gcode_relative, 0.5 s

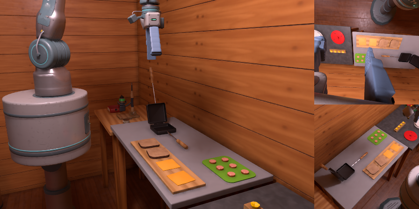R 427 -229 514, 1 -1 -100, 4 100 -1, 90. Base. Camera 250 -1153 568, 20 95 -24, 98 -21 0

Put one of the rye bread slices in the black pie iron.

G91 G1 X29.9 Y71.7 Z-81.9 A0.6 B-10.0 C-14.6 S74.0
